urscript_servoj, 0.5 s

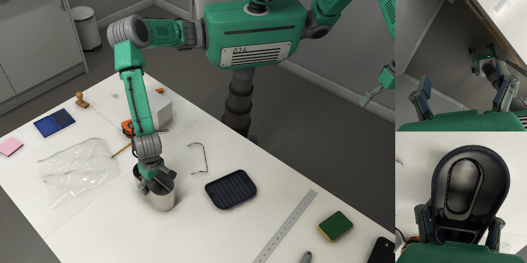R joints 131 34 7 89 -39 -46 -30, 531 -481 73, 0 0 -100, 59 -81 -1, 85. L joints 158 1 -2 96 0 -61 -2, 503 303 307, 0 0 -100, 0 -100 0, 116. Torso joints 342. Base. Camera 1159 -462 1039, -65 14 -75, 19 98 1
servoj([2.2905, 0.5983, 0.1152, 1.5529, -0.6830, -0.8034, -0.5181]) # right
rq_move(69) # right
servoj([2.7516, 0.0186, -0.0268, 1.6766, -0.0063, -1.0726, -0.0288]) # left
rq_move(0) # left
set_torso([0.342])
set_base([0.000, 0.000, 0.0000])

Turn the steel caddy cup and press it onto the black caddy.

servoj([2.3516, 0.5458, 0.1818, 1.5874, -0.6929, -0.8679, -0.6188]) # right
rq_move(91) # right
servoj([2.7497, 0.0200, -0.0275, 1.6752, -0.0067, -1.0725, -0.0299]) # left
